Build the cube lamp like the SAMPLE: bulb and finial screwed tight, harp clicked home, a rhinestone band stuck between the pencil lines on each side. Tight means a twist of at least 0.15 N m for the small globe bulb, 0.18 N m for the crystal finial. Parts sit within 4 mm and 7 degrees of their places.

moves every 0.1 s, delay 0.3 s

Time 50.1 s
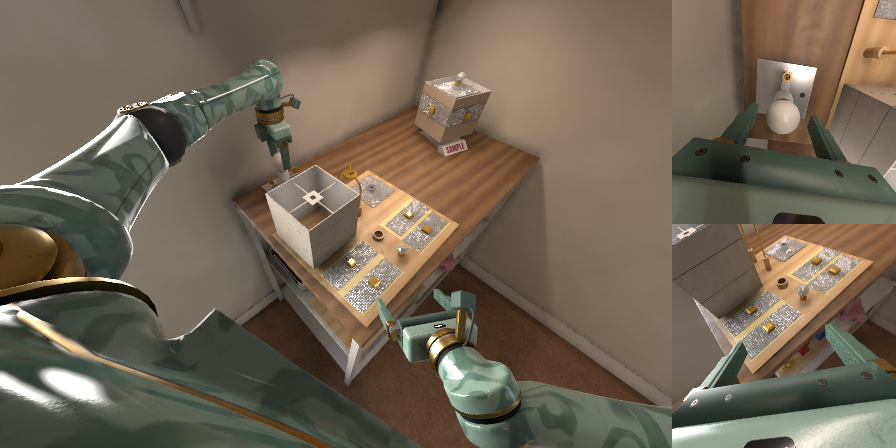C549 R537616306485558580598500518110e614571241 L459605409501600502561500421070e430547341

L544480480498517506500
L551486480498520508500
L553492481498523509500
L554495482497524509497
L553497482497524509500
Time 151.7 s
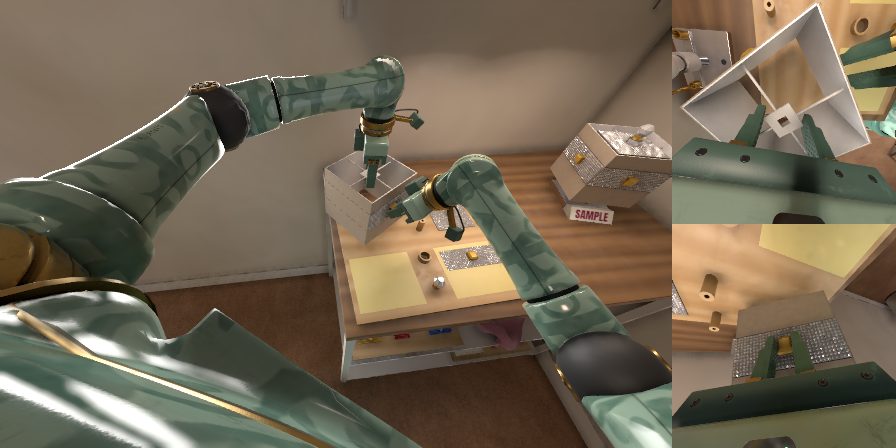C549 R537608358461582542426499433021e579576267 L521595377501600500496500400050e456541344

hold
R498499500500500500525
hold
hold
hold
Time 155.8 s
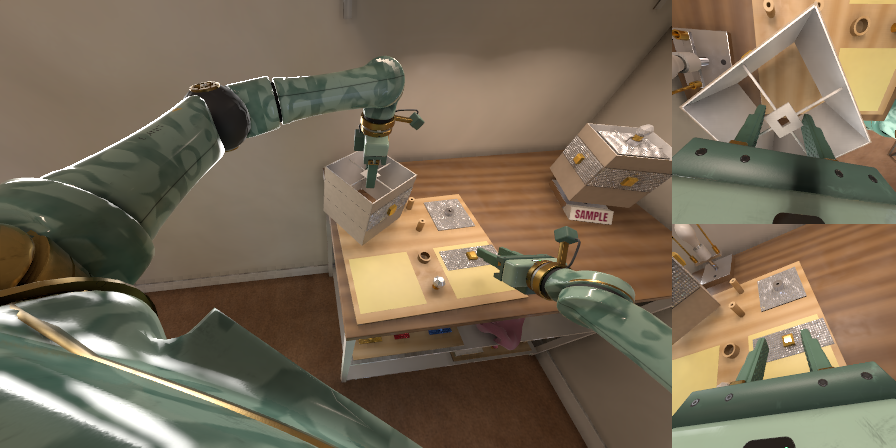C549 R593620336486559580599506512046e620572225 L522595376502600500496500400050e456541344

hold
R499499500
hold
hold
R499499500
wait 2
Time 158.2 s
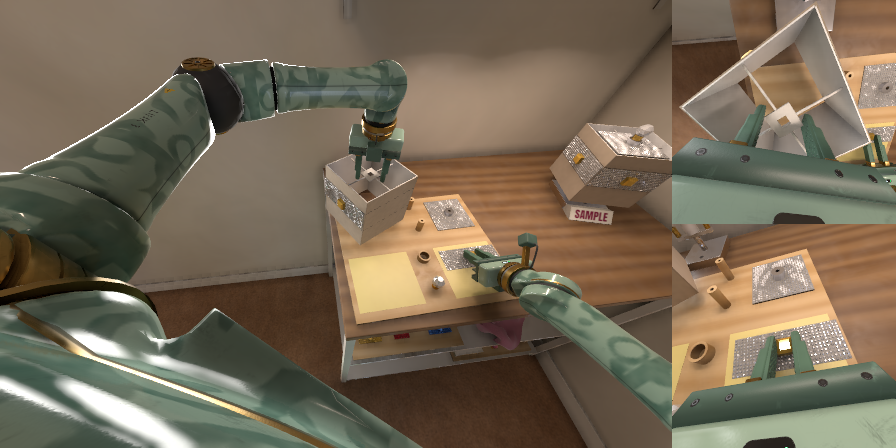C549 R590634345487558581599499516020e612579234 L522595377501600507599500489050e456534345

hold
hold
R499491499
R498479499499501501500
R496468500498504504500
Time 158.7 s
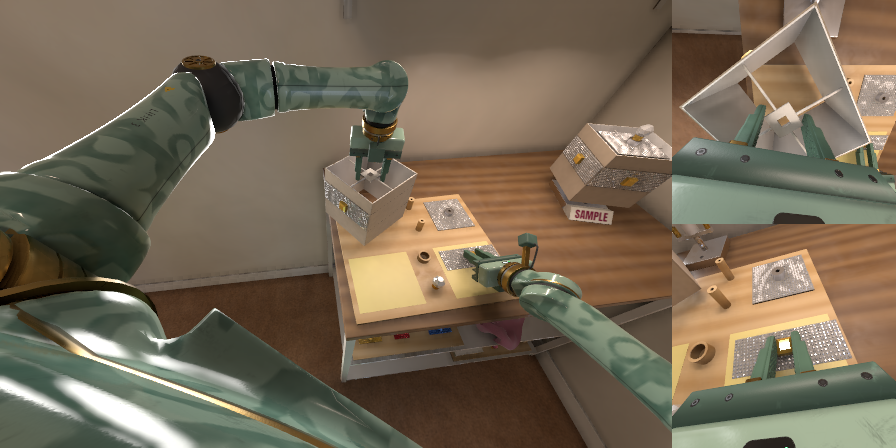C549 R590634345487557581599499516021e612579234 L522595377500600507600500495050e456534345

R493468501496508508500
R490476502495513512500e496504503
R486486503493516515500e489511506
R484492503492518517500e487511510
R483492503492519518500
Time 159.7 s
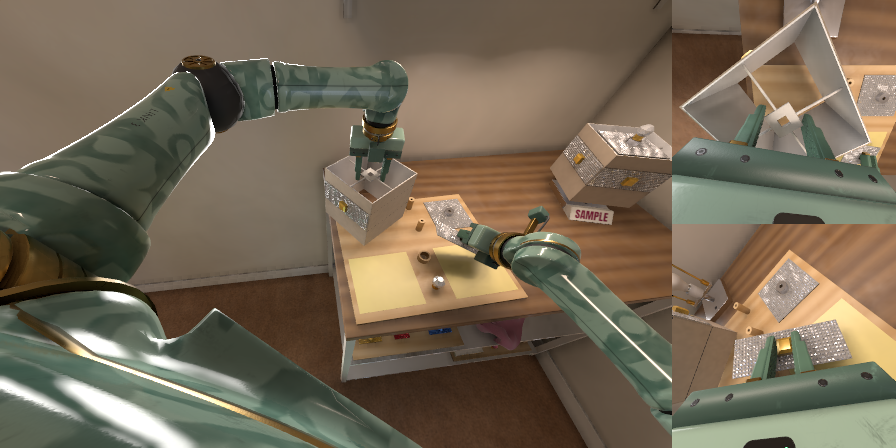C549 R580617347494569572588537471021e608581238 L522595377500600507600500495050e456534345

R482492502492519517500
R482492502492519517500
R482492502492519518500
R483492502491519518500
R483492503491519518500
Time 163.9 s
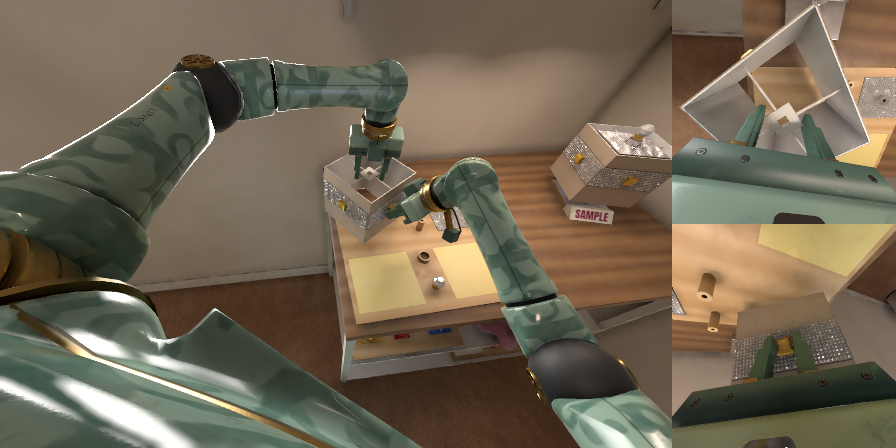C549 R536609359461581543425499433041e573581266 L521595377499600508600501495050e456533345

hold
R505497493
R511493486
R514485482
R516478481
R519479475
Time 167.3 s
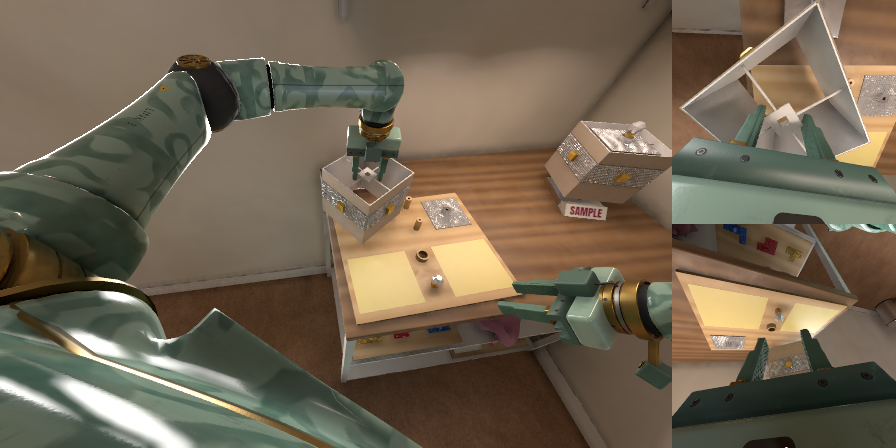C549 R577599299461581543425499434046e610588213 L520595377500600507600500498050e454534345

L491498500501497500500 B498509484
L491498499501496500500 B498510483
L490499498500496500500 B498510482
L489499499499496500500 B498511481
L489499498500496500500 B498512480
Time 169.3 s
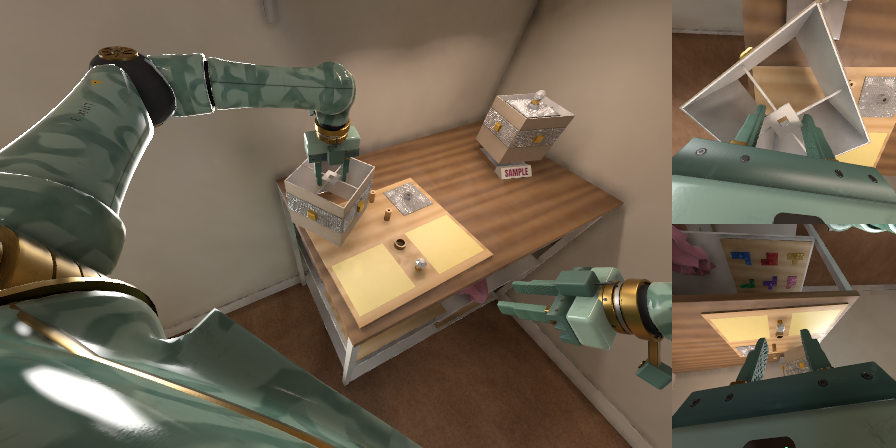C549 R577599299461581543425499434046e610588213 L497595374498600506596500529050e432531343

L488498495500496500500 B497513477
L489499495500495500500 B498513478
L490499495500495501500 B498513478
L490499496500496501500 B498512478
L490499495500496500500 B498511479
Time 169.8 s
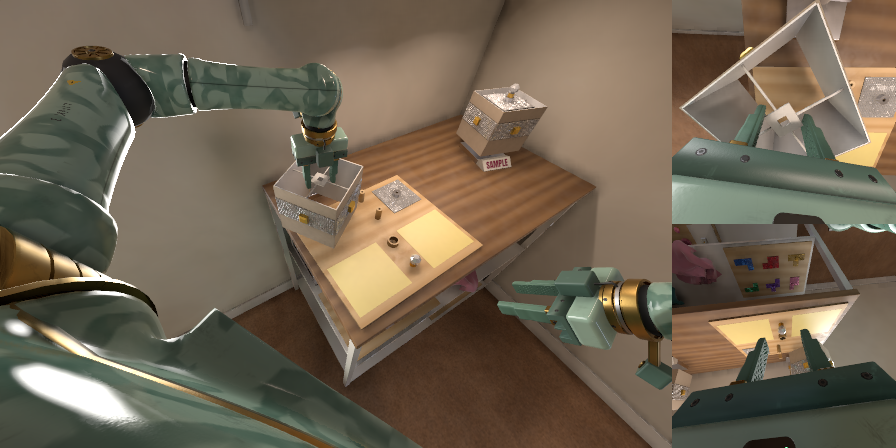C549 R577599299461581543425499434046e610588213 L490595371498600506593500537050e426530341

L491498495501496500500 B498511481
L491498495501497500500 B498511482
L491499496500497500500 B498510483
L493499496500497500500 B498509484
L494498496500497500500 B498508485
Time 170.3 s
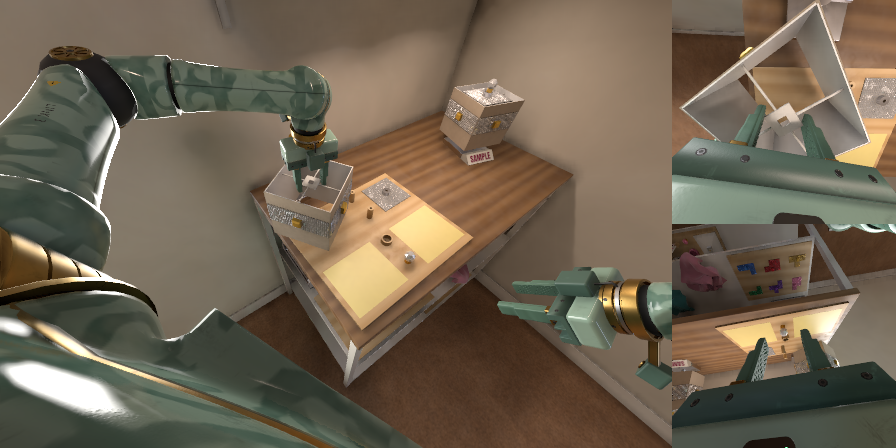C549 R577599299461581543425499434046e610588213 L485595369497600506590500544050e421530340

L494498495500497500500 B499508486
L494499496500497500500 B499507488
L494499497500498500500 B499506490
L496499497 B499505491
L497498497500499500500 B499505492
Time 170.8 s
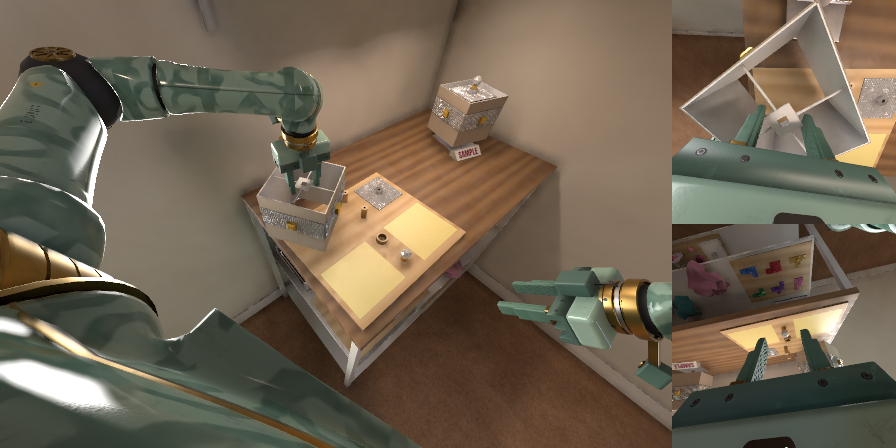C549 R577599299461581543425499434046e610588213 L481595367496600506587500550050e417530338

L497499498500498500500 B499504493
L498499498 B499503495
L499499499 B499502497
L499498499
hold
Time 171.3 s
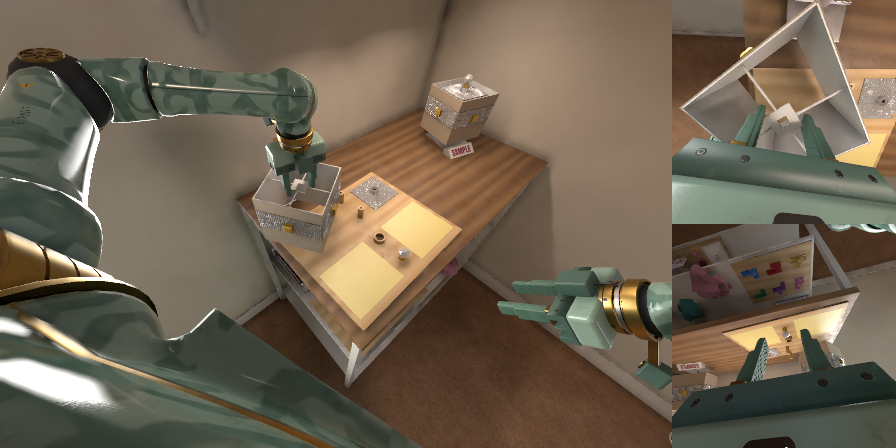C549 R577599299461581543425499434046e610588213 L479595365496600506585500552050e415530337

hold
hold
L500487499501501500500
L499474499502503501500
L499466498506508503500
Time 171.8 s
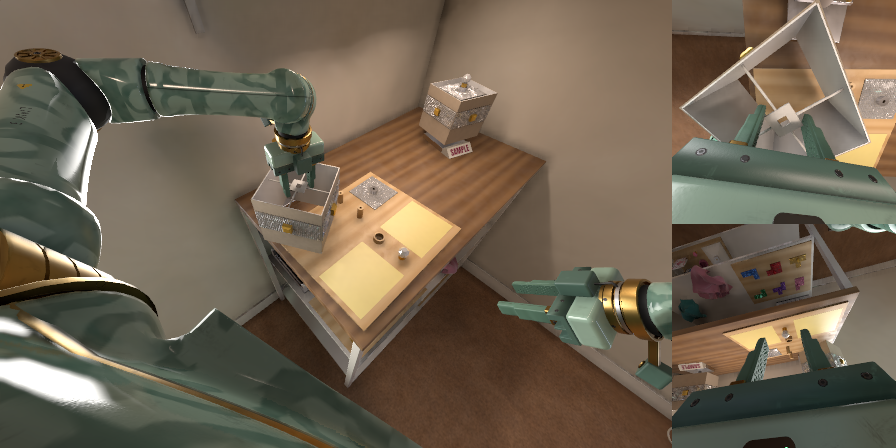C549 R577599299461581543425499434046e610588213 L478595365496600506585500553050e414530337

L498464497510514505500
L498463496514518506500
L498463495515520507500
L498462495516521508500
L498463497516522508500
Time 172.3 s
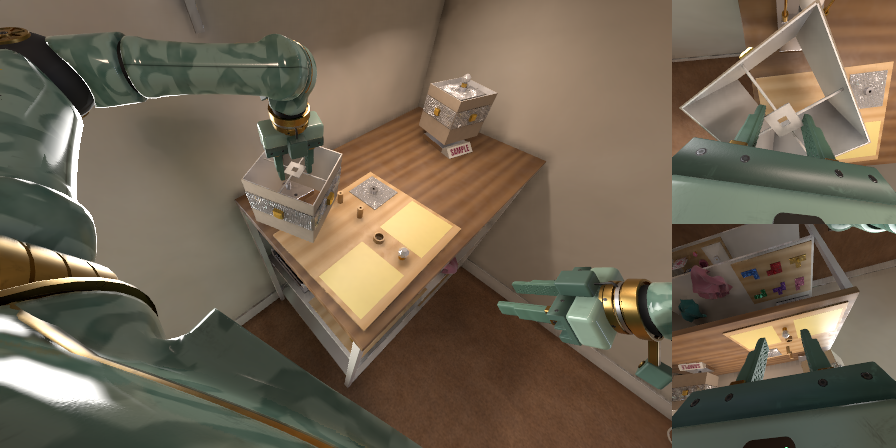C549 R577599299461581543425499434046e610588213 L478581364493598518592500539050e413525336

L494464506516521508500
L488467517515518507500
L482480532509510504500
L478495545503504502500
L480510546497501500500
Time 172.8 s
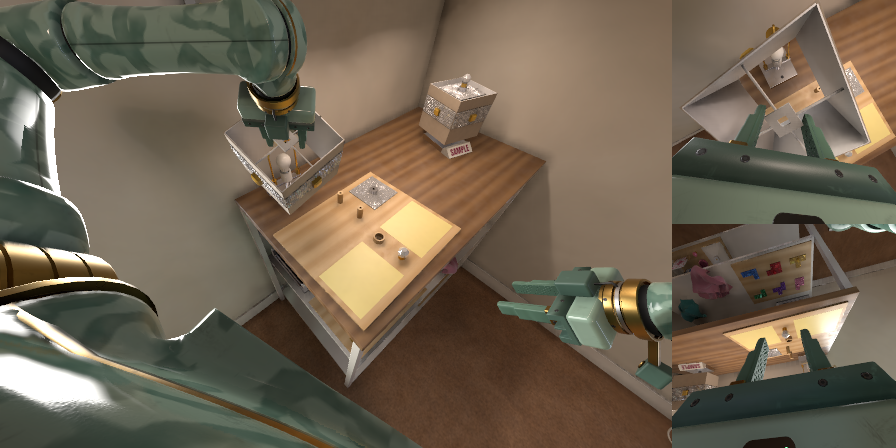C549 R577599299461581543425499434046e610588213 L475562365492587549600508501050e409519333

L485518539493499499500
L490523533489499499500
L494525530486499499500
L496523526485499498500
L498518522485499498500
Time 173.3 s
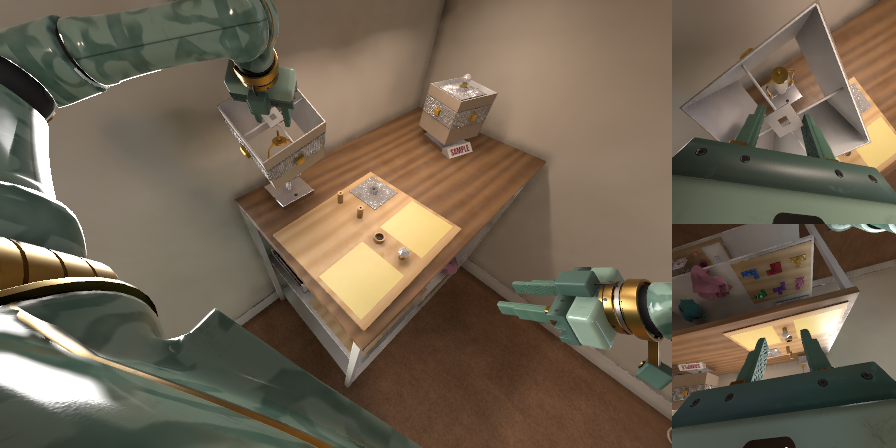C549 R577599299461581543425499434046e610588213 L466564386495588547599509494050e404524330

L500513518486499498500
L501509515486500499500
L501508514486500499500
L501507514487499499500
L500506511490499499500
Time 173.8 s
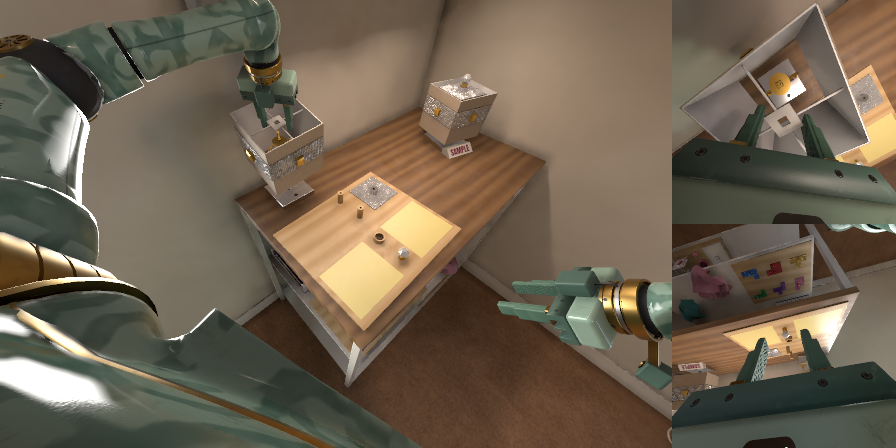C549 R577599299461581543425500434046e610588213 L464574399498598521600504493050e413526336

L500503508493500499500
L500500503496500499500
hold
hold
L500499500
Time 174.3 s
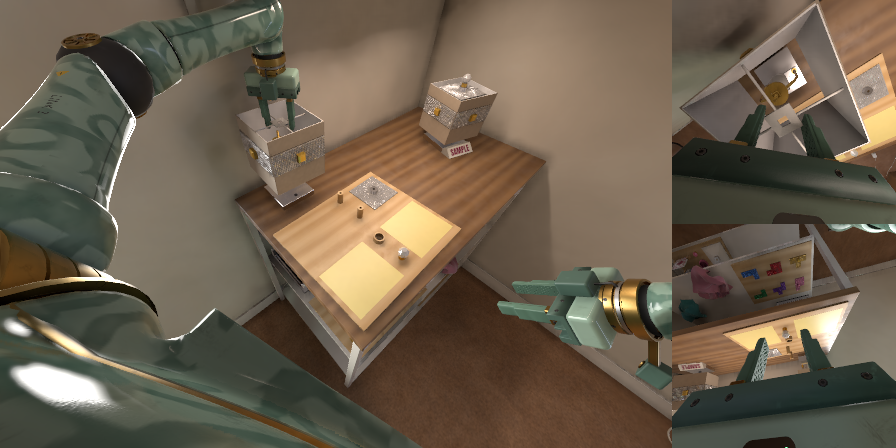C549 R577599299461581543425499434046e610588213 L464577405501600501600500492050e428527342

L500499500
L499500500
L498501500
L498503501
L498504501
L498503501
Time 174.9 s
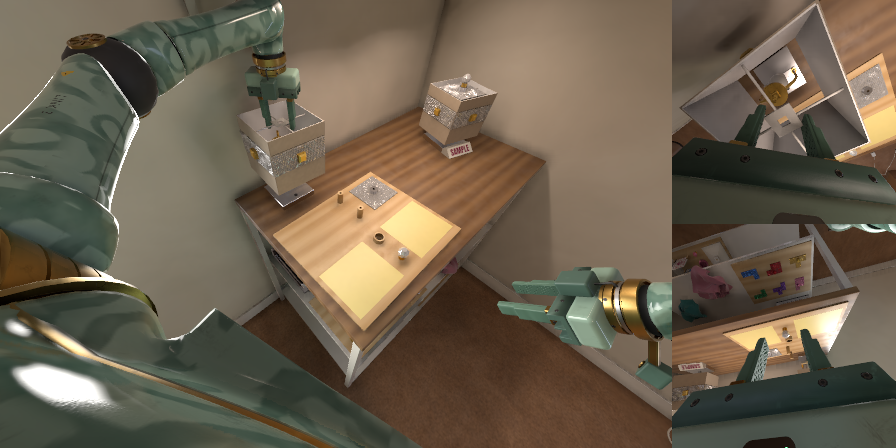C549 R577599299461581543425499434046e610588213 L464577405500600501600500492050e429528342

L497503501501500499500
L497503501
L497504501
L498504501
L498503501
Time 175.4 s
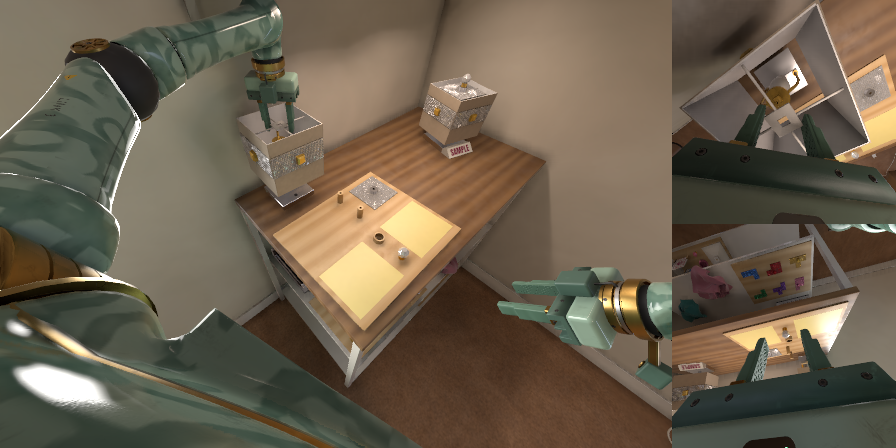C549 R577599299461581543425499434046e610588213 L463580406501600501600499492050e428529342

L497501501501500499500
L497500501
L497499501
L497498501
hold
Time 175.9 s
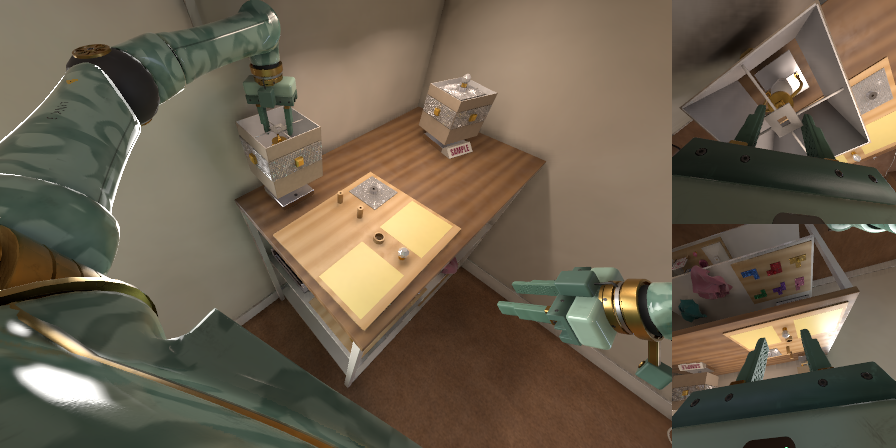C549 R577599299461581543425499434046e610588213 L462582407502600502600498492050e427530342

hold
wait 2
L500499500
L500500500500500499500
L500502501
L500503500
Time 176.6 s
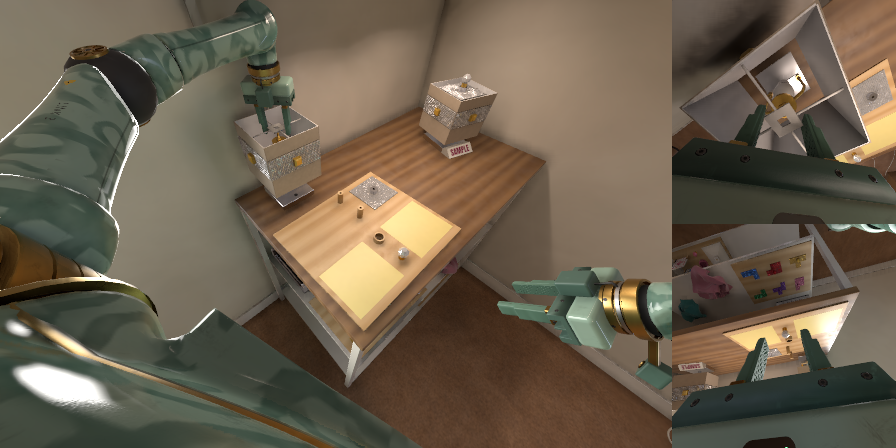C549 R577599299461581543425499434046e610588213 L461582407502600502600498492050e427530342

L500504500
L500504499
L500504499
L500504499
L500504499
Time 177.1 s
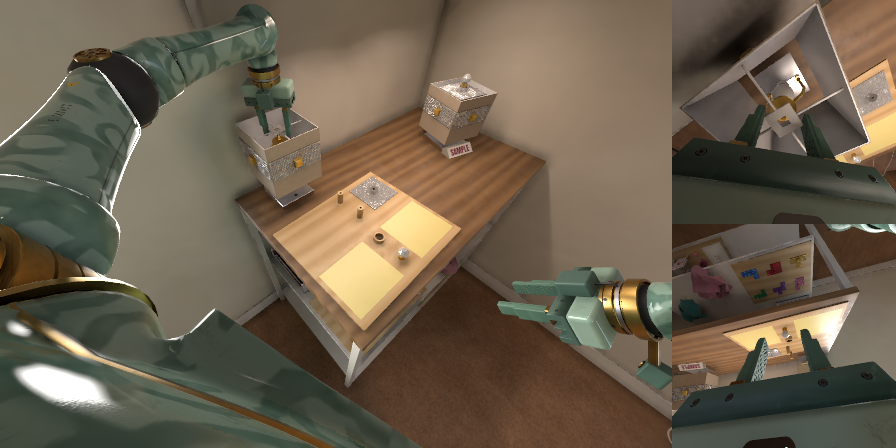C549 R577599299461581543425499434046e610588213 L461584408503600502600497492050e427531342

L500504499
L500504499
L500503499
L500501500
L500501500
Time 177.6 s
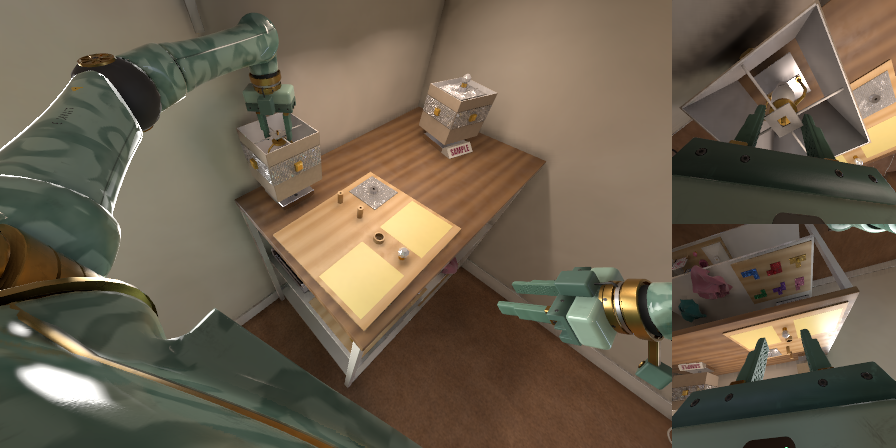C549 R577599299461581543425499434046e610588213 L461587408503600502600497492050e427533342

hold
L500500499
L500500499
L500501499
L500501499
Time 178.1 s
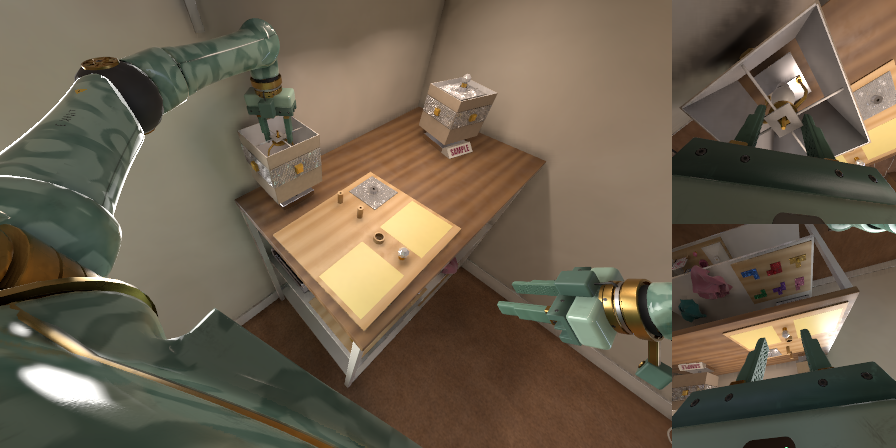C549 R577599299461581543425499434046e610588213 L461589408503600502600497492050e428533342

L500501499
L500501499
L500501499
L500501499
L500501499
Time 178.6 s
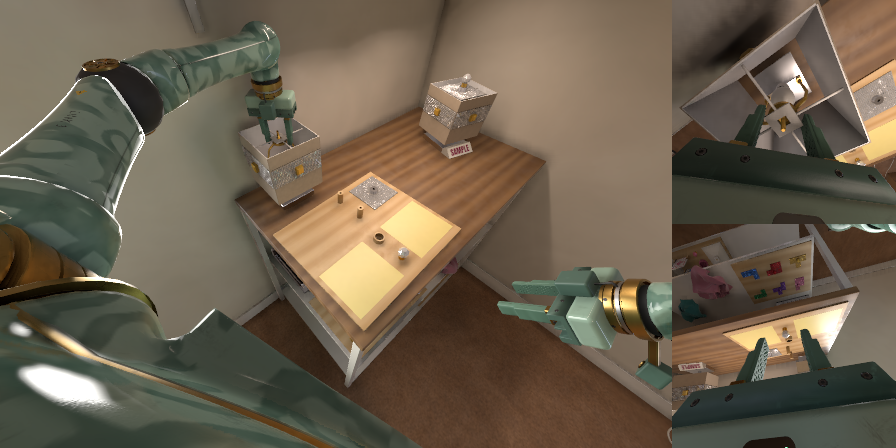C549 R577599299461581543425499434046e610588213 L461590408503600503600497492050e427534342

L500501500
L500501500
L500501499
L500499499
hold
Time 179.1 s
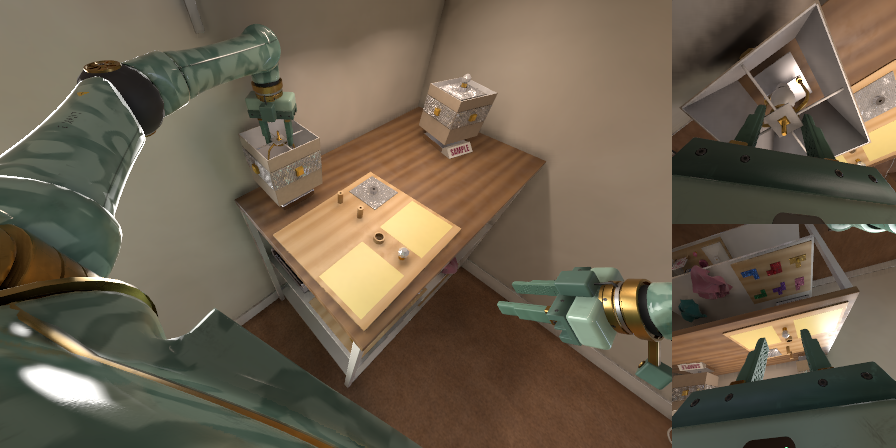C549 R577599299461581543425499434046e610588213 L461591408503600503600497492050e428534342

hold
hold
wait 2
L500499499500500500524
hold
hold
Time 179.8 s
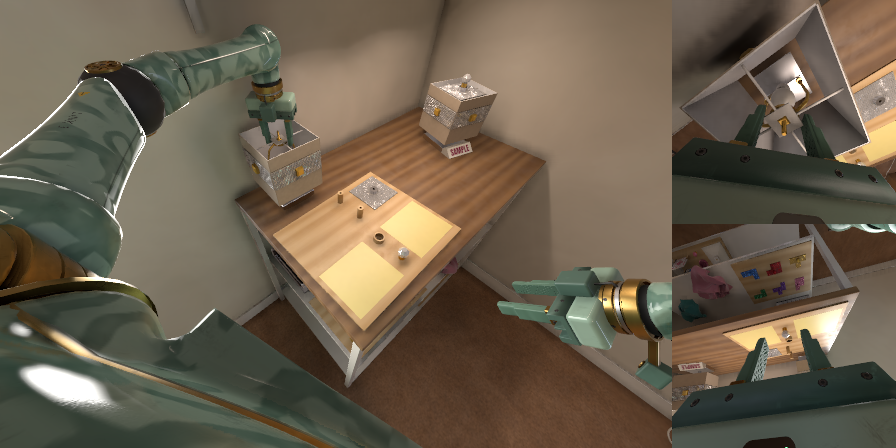C549 R577599299461581543425499434046e610588213 L461591408503600503600497492050e428534342

hold
L500500500
hold
hold
L499487499
L500474499500501500500
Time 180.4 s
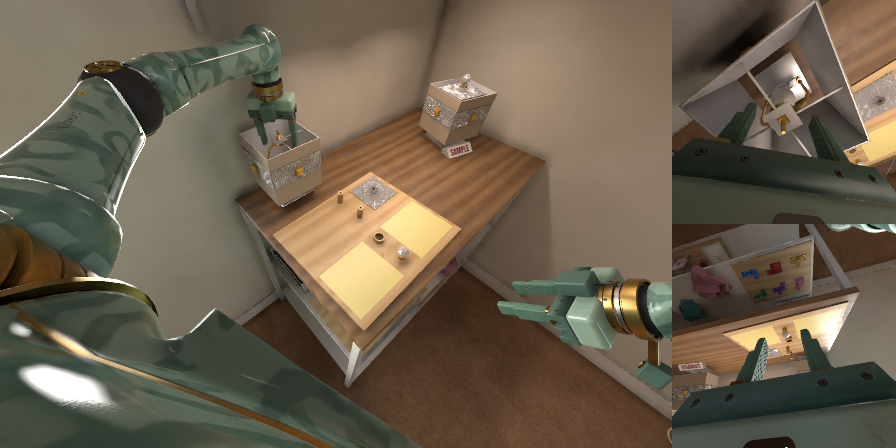C549 R577599299461581543425499434046e610588213 L461591408503600503600497492074e428534342

L502466499502506499500
L506466499504511499500
L511473498506518499500
L515481498507523498500
L517485499508526498500
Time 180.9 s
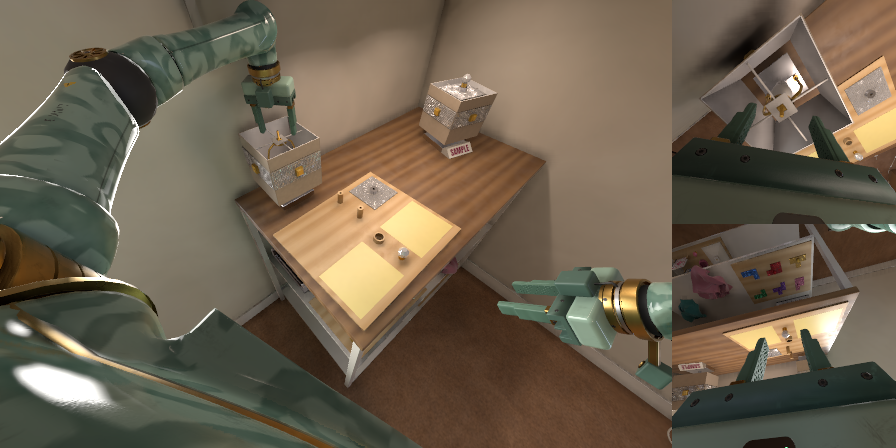C549 R577599299461581543425499434046e610588213 L462580408504600505599497486074e427531342

L519486498509528498500
L519490498509528498500
L519494498509527497500
L519500497509527497500
L518504497509527498500
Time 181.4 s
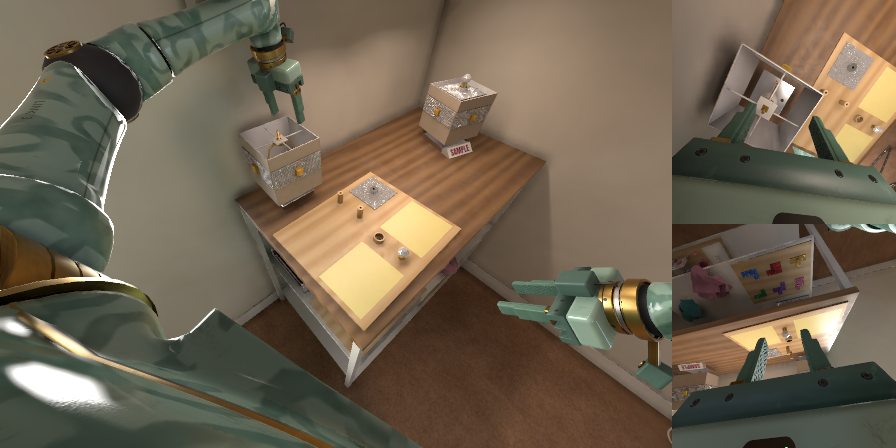C549 R577599299461581543425499434046e610588213 L471571407511598516583500444074e423529341

L518509497509527498500
L520513496509528498500e495509498
L520516496509528497500
L519517496509528497500
L518518496509527498500
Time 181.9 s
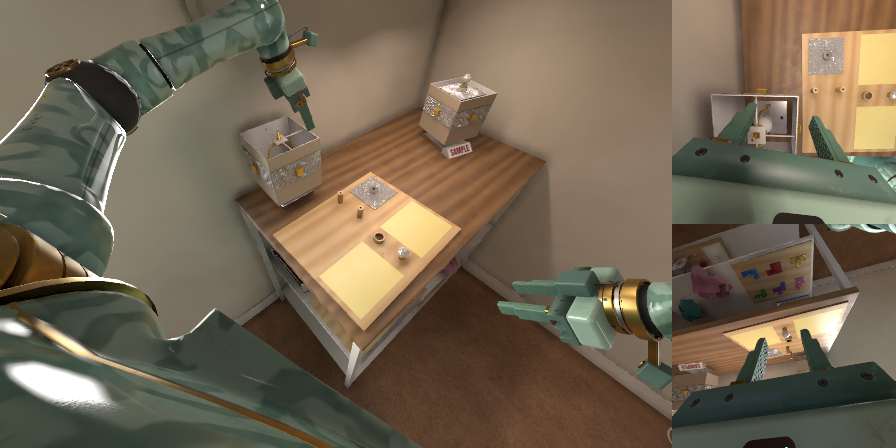C549 R577599299461581543425499434046e610588213 L481573406525594524545511411074e420533340

L519519495510527500497
L519519495510527501500
L519518495511527503500
L518519496512526505500
L518519496513525506495
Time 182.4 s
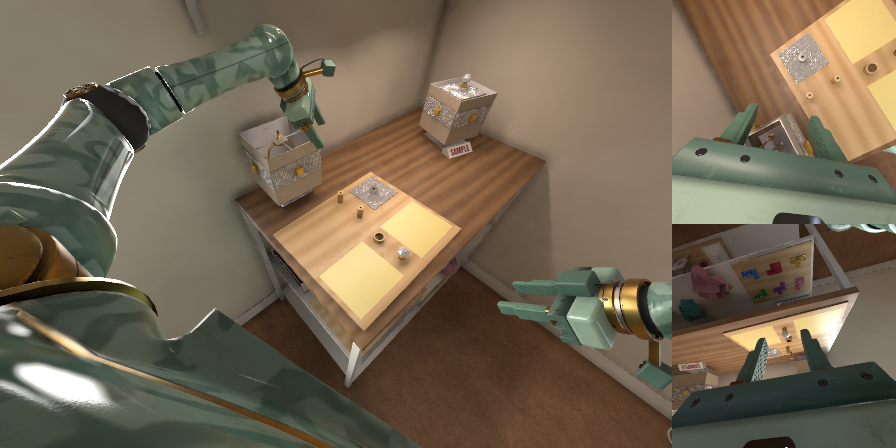C549 R577599299461581543425499434046e610588213 L491582404539589524497527404071e420540339

L517519496514524507500
L516519497515523509496
L516518497516522510500
L516518498517521511496
L516518498517520511500
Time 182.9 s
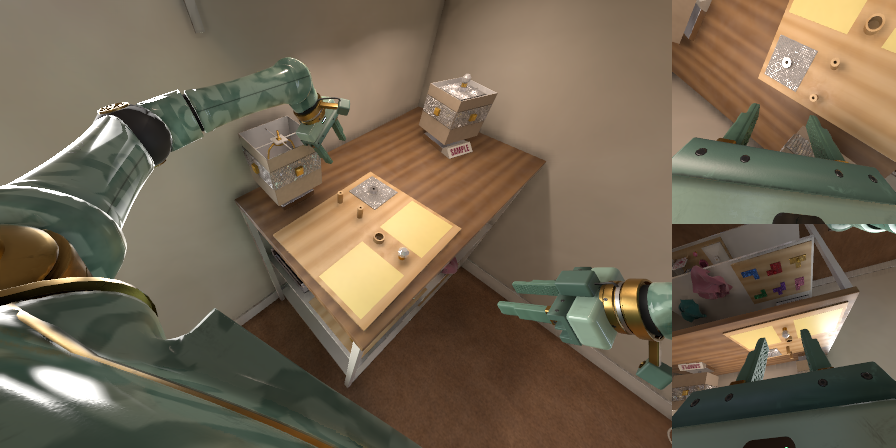C549 R577599299461581543425499434046e610588213 L501593402540588526451545425062e424547340

L516517498517519511497
L516516498518520512500e511505501
L516515498518520512500
L517514498517520512500
L517515498517520512497
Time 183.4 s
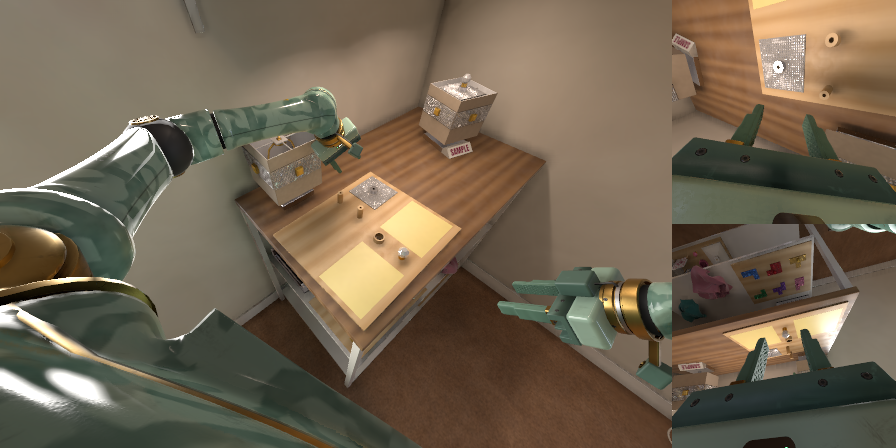C549 R577599299461581543425499434046e610588213 L510603402534586539419548466055e430552341

L517513498518519511500
L517512497518519511500
L517511497517520511500
L517510498517520511500
L515509498515517510500
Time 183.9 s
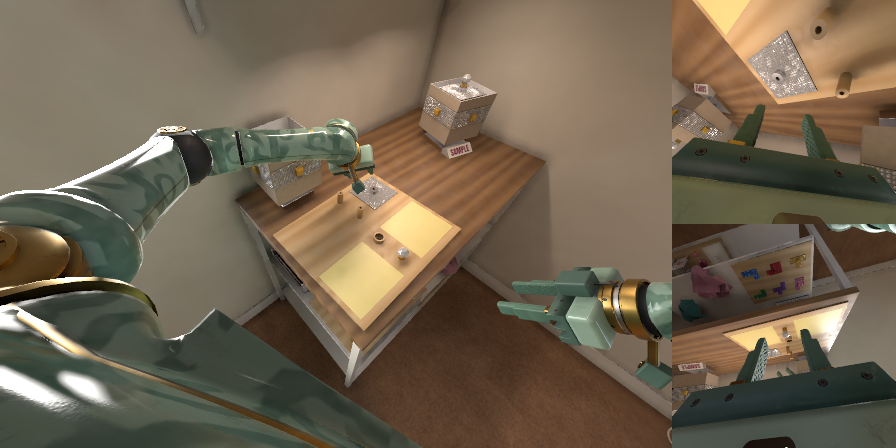C549 R577599299461581543425499434046e610588213 L519611401532578554405530512052e437556341

L513507498513514509500
L509504499509510506500
L506503498506507503500
hold
L500500499501501501500
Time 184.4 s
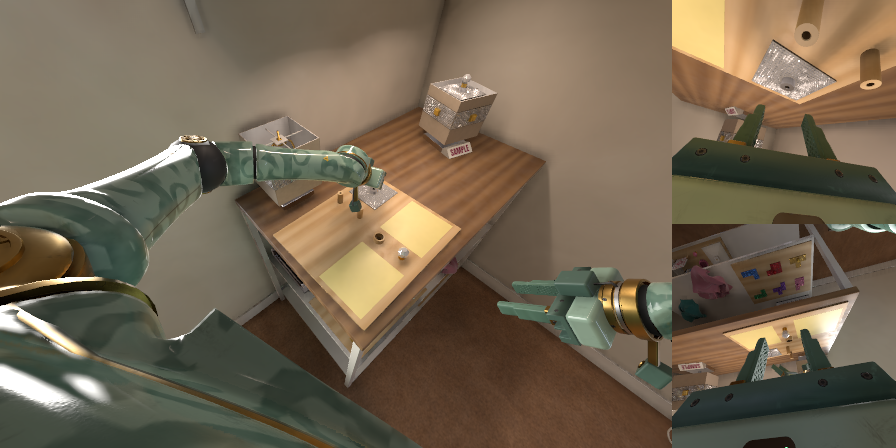C549 R577599299461581543425499434046e610588213 L527616400536568563411504546052e442560340

hold
hold
L501506504
L502514509
L504519511
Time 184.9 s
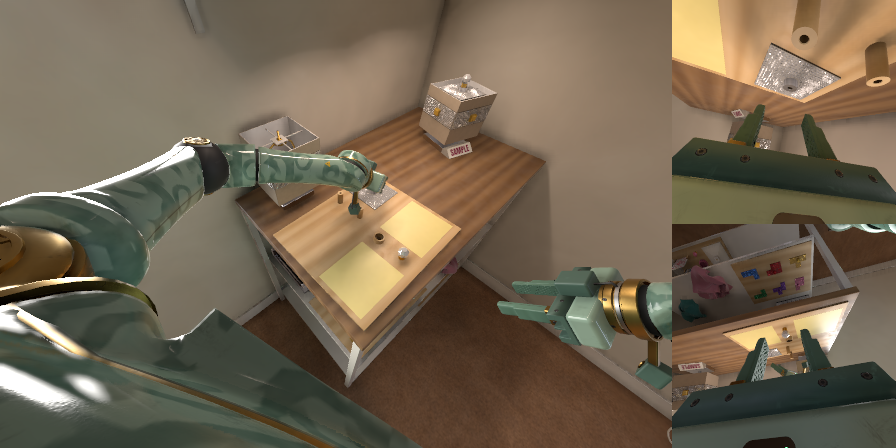C549 R577599299461581543425499434046e610588213 L528617400537567564414499550052e443560340

L504519511500500499500
L504516509
L503514508
L503512507500500500500
L503512506
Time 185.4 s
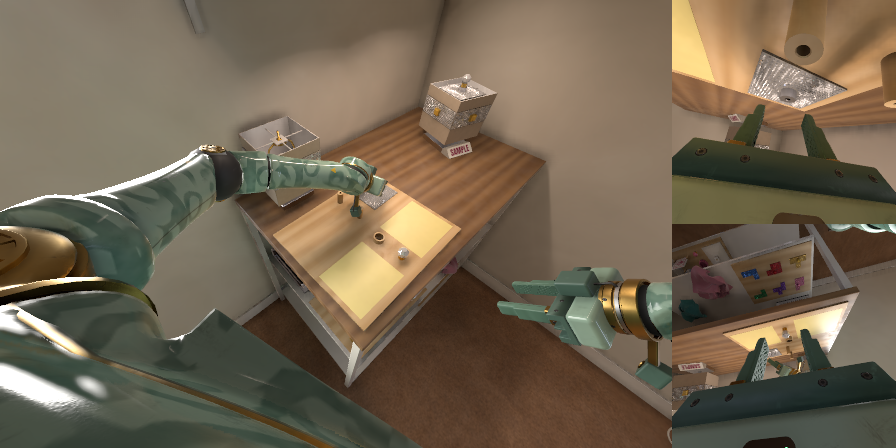C549 R577599299461581543425499434046e610588213 L530625405538567564414500550052e448563339

L503511505
L503508503
L501504502
hold
hold
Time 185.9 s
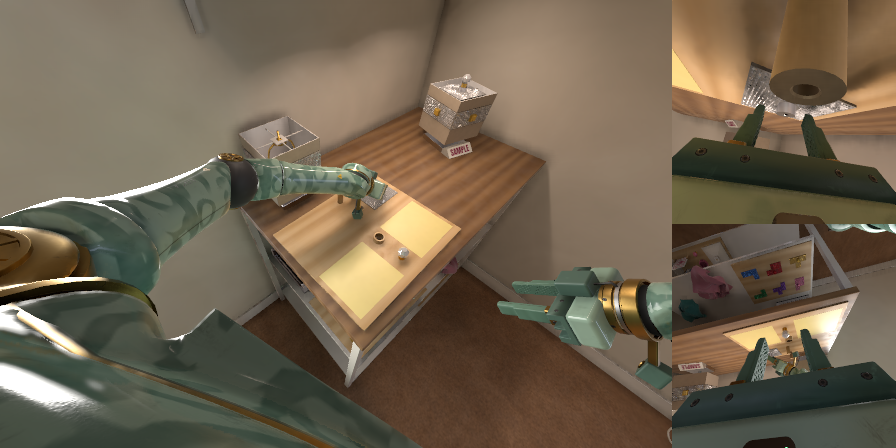C549 R577599299461581543425499434046e610588213 L531632409538567564414500550052e455566338

L499499499500500500460
L499499499500500500460
L500500500500500500468
hold
hold
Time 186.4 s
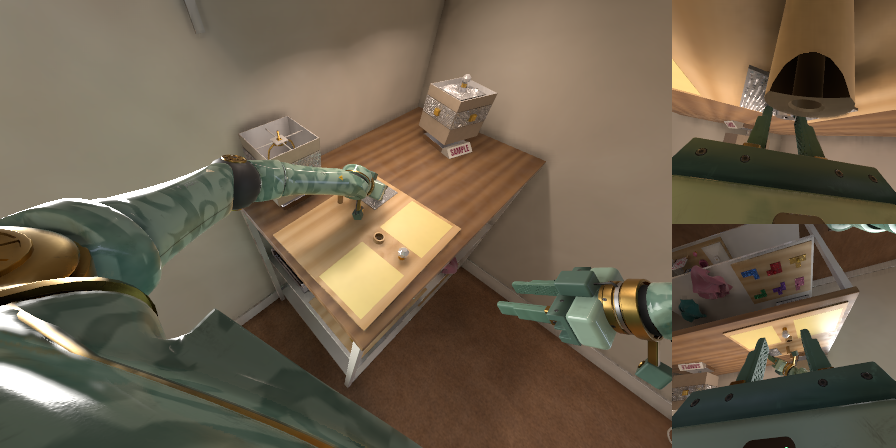C549 R577599299461581543425499434046e610588213 L532632409538567564414500550024e456567337

hold
L500489500
L499477500
L498468502
L496463503
L494456505
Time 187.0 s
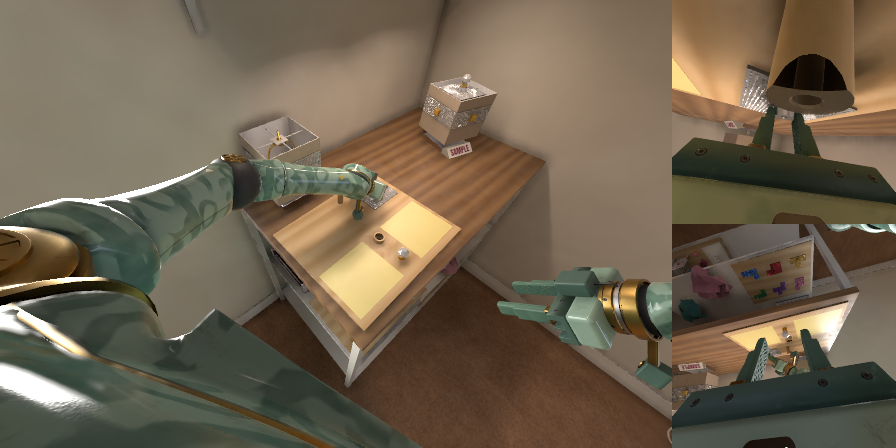C549 R577599299461581543425499434046e610588213 L532631409538567564414500550025e455566338

L490449508
L487443510
L485441510
L479442508
L471444505
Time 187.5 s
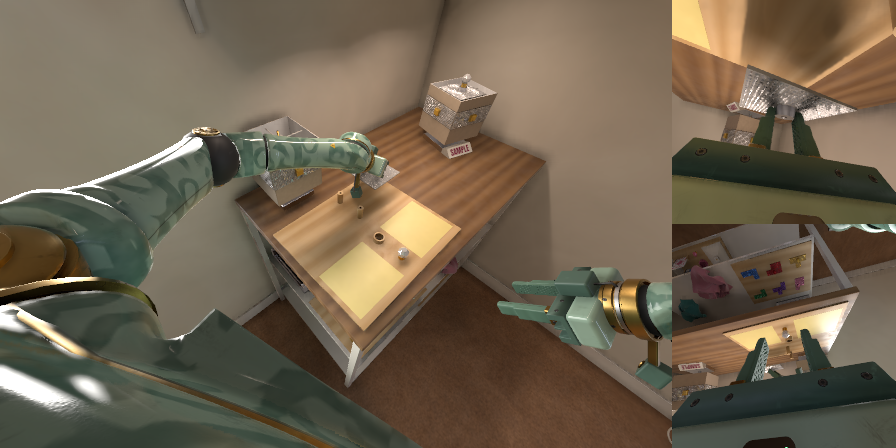C549 R577599299461581543425499434046e610588213 L529610411538567564414501550025e447556342

L461452499500501501500
L451461493
L445474488
L441483484500501500500
L441489482
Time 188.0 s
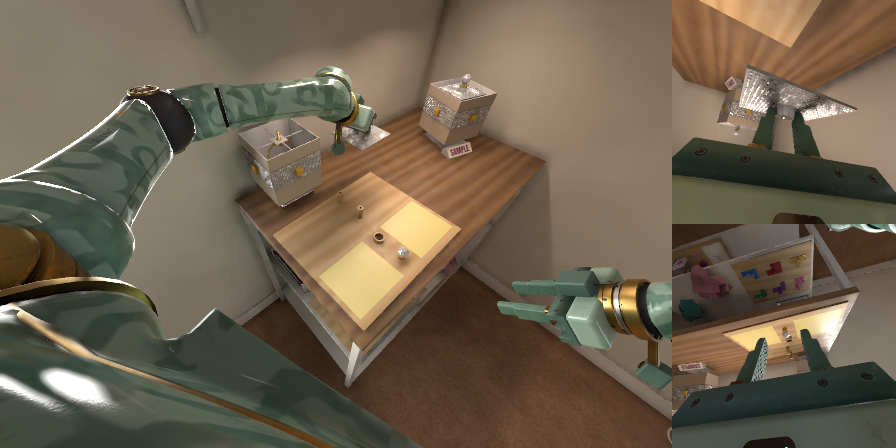C549 R577599299461581543425499434046e610588213 L515580413538567564414500551025e432541343

L439491482499502500500
L438493482
L439495482
L440500483500501501500
L442505485499502501500
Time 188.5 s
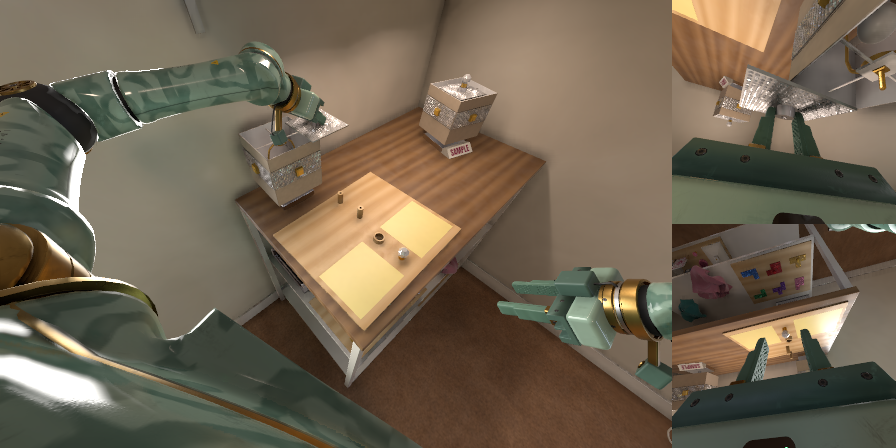C549 R577599299461581543425499434046e610588213 L485571405539567563415500553025e403536330

L448509488
L457510491
L470509495
L481507497
L491503498
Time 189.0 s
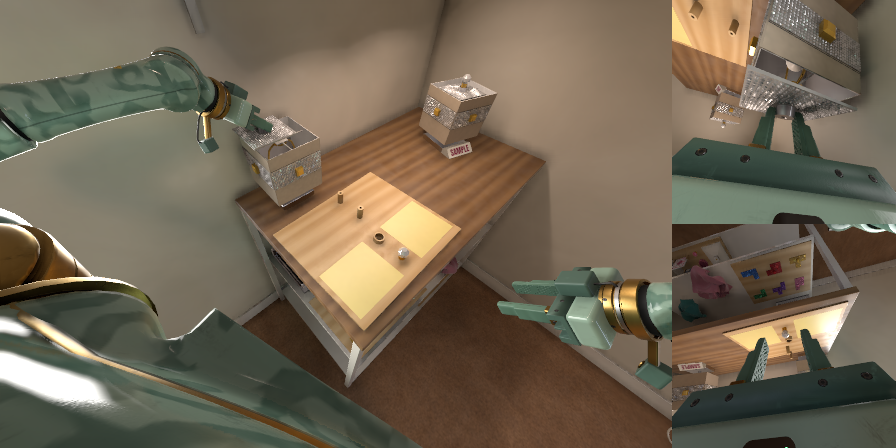C549 R577599299461581543425499434046e610588213 L454572396540567562416500555025e383534310

hold
L499500500
L500500500
L501499501500501500500
L507499506
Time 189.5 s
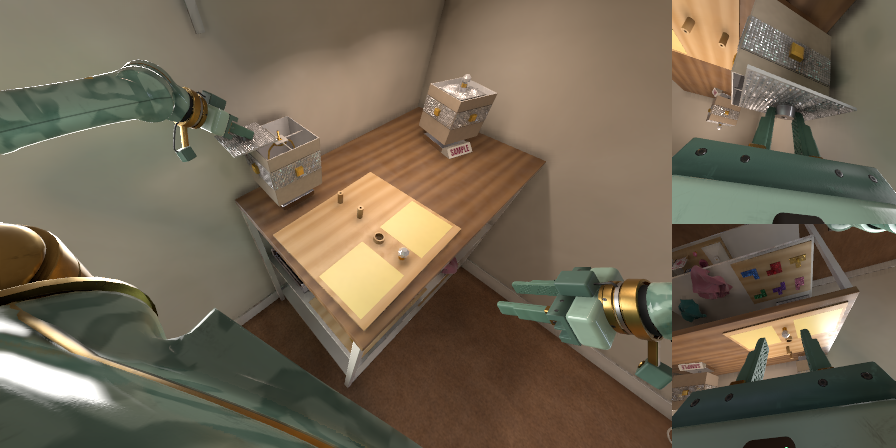C549 R577599299461581543425499434046e610588213 L445575394540567562416500554025e380533303

L515499513
L523499520
L528499525501500499500
L528499525
L525499521
L516501514e514499517
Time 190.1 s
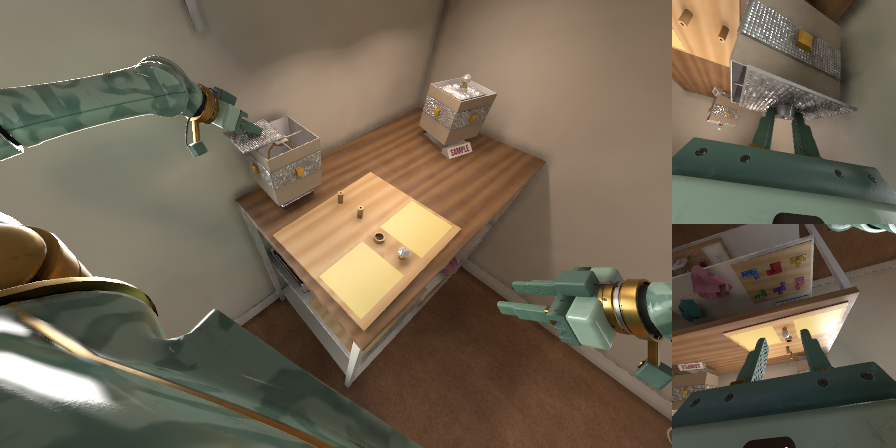C549 R577599299461581543425500434046e610588213 L451575400541568561417500555025e384534310

L509503508e508499508
L503501503
hold
hold
L500500499
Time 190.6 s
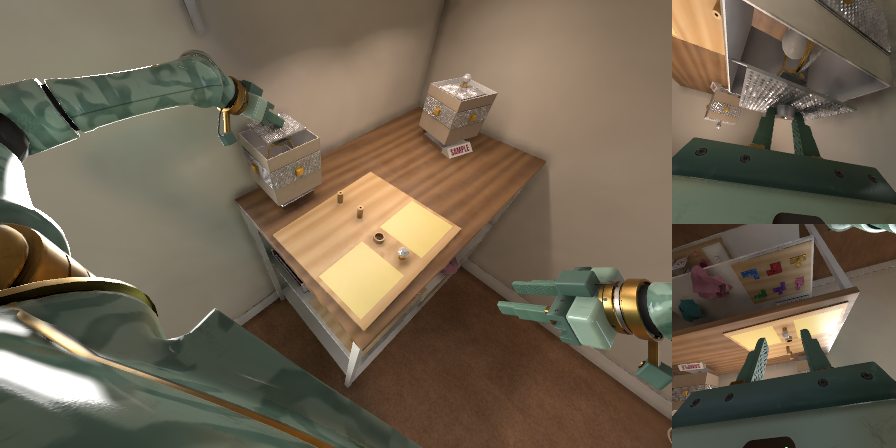C549 R577599299461581543425499434046e610588213 L461575410541567562417500555025e392535321

hold
L499502499499501500500
L499503499
L500504499
L500505499
L500505499
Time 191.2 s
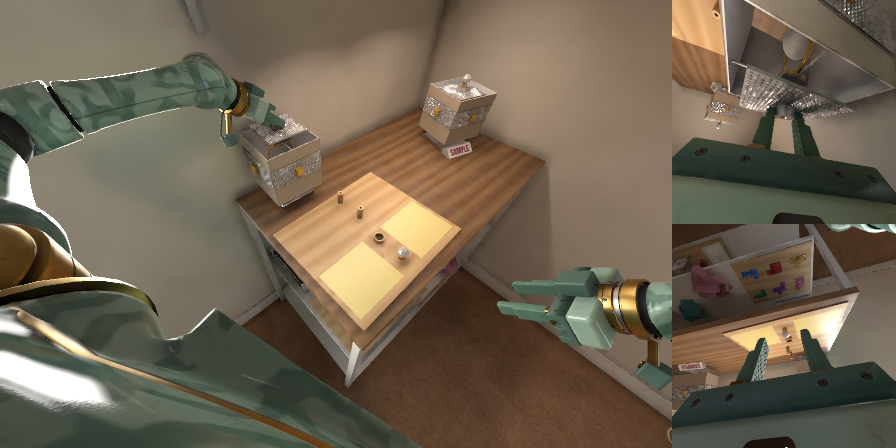C549 R577599299461581543425499434046e610588213 L462576410542567561417501556025e393536321

L500505500
L500505500
L499505499
L499505499
L500505499
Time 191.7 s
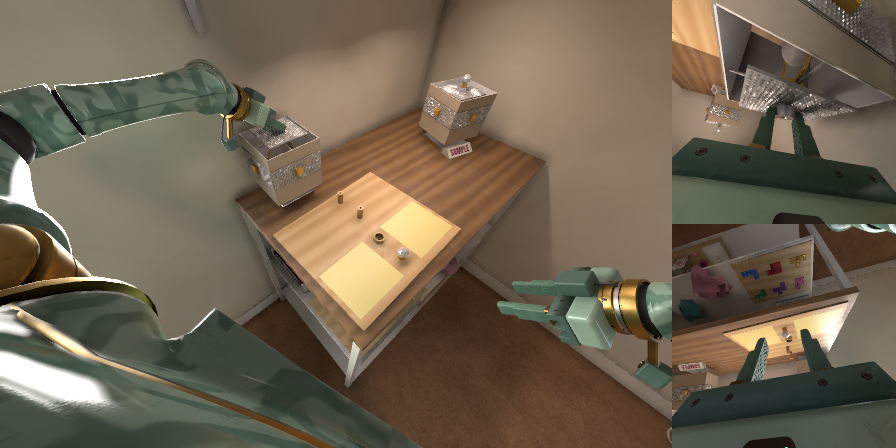C549 R577599299461581543425499434046e610588213 L462579410542567561417501556025e393536321

L500503500
L500502500
hold
L500501499
L500501499
